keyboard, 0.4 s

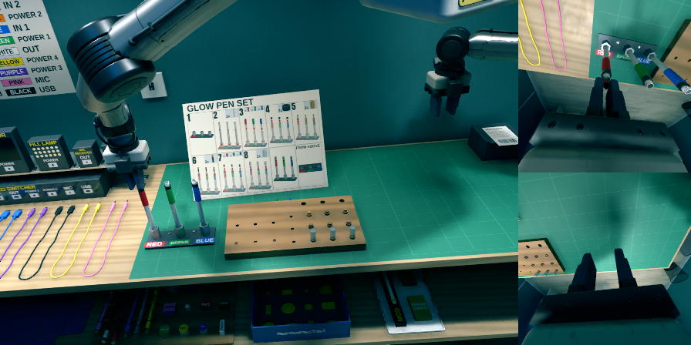R 448 521 1004, 0 100 0, 100 0 9, 32. L -362 561 829, 0 100 0, 100 0 0, 9. Base. Camera 770, -5 56 83, 100 9 0

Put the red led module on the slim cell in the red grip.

L> f4 x3
